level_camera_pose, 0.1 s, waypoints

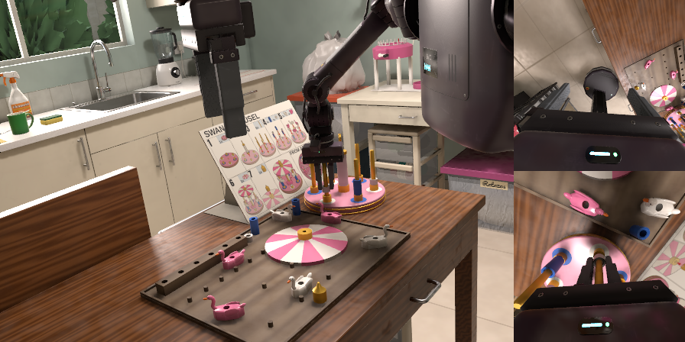R 133 508 1350, 0 100 0, -97 0 23, 22. L -51 108 541, 0 100 0, -26 0 96, 110. Base. Camera 586, -4 31 95, 99 13 0
R533627588500600500403500523022 L487527385500600500474500596110 B500500500

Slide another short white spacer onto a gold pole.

R533627588500600500403500523040 L487527385500600500475500597110
